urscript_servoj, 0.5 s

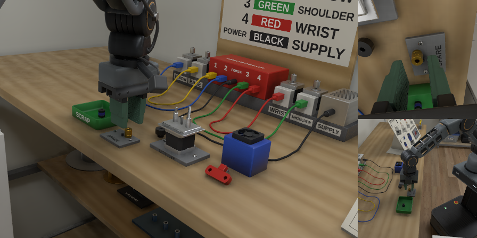R joints 3 42 80 1 58 121, 604 -24 924, 1 2 -100, -82 57 0, 27. Torso joints 486. Camera -60 -227 1193, 92 15 -36, 18 -98 7
servoj([0.0498, 0.7351, 1.3888, 0.0190, 1.0059, 2.1200])
rq_move(183)
set_torso([0.486])

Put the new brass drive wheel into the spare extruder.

servoj([0.0605, 0.7536, 1.4128, 0.0193, 0.9650, 2.1085])
